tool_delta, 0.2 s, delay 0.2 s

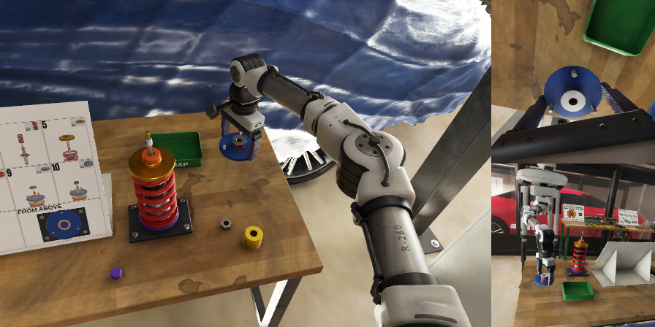R 45 636 670, -1 100 0, -66 0 75, 100. Camera 1446, 7 73 68, 99 -10 0

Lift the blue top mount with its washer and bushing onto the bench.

R498500549500500503486
